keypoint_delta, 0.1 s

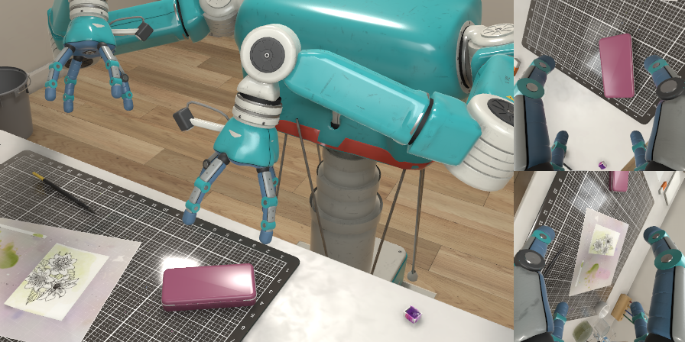R -268 460 833, 4 76 -65, -67 -46 -58, 124, tips 0 -69 124, 68 0 123, 0 68 123, -68 0 123. L -41 507 609, -26 92 -30, -66 6 75, 124, tips 0 69 123, 68 0 123, 0 -68 123, -68 0 123. Camera 662, -1 59 81, 100 1 0

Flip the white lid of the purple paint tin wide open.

R487497518502503504497499498i500500500m500500500r500500500 L469536492516510514537511522t500500500i500500500m500500500r500500500
